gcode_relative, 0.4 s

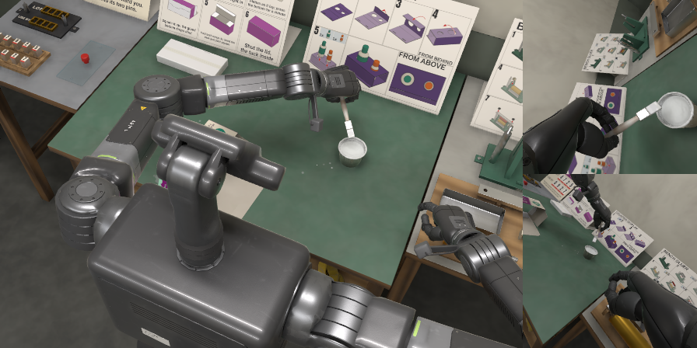R 389 -319 937, 16 15 -98, 89 40 21, 0, tips 32 78 95, 29 110 121, 5 40 64, -10 38 59, -22 37 54. L 676 -14 951, 49 9 -86, -55 80 -23, 8, tips 15 -35 124, 24 -58 125, 7 -58 124, -10 -42 56, -22 -42 51. Base. Camera -314 -233 1976, 54 24 -81, 42 -91 1

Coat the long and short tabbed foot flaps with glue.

T2 G91 G1 X-12.3 Y17.1 Z-7.4 A-1.9 B7.6 C13.7 S0.0
